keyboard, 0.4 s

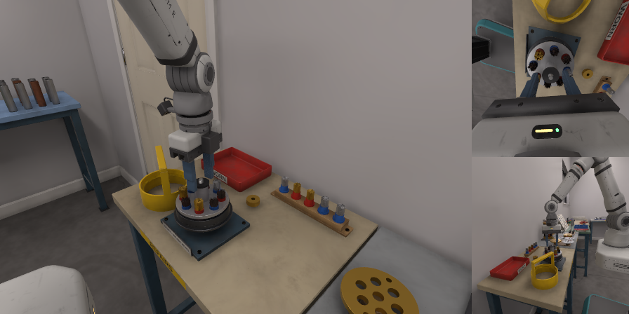R -80 311 481, 1 100 0, 53 0 85, 48. Base. Camera 1243, -1 47 88, 100 1 0

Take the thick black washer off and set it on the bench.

> f1 x17
